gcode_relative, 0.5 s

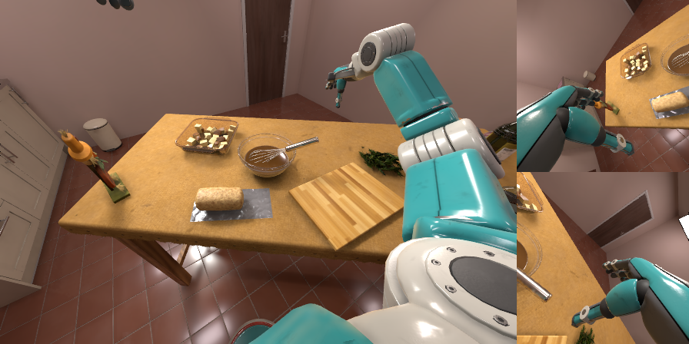R 387 -455 302, 20 -13 -97, 88 -42 23, 63, tips 10 -8 81, 14 69 82, 3 70 83, -8 70 80, -19 69 68. L 344 -55 485, 0 0 -100, -100 0 0, 63, tips 10 8 81, 14 -69 82, 3 -70 83, -8 -70 80, -19 -69 68. Camera 91 -46 484, 60 -36 -71, -52 -86 0

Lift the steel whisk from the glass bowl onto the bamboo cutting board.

T1 G91 G1 X41.0 Y23.6 Z-40.8 A0.4 B6.3 C-6.7 S63.4
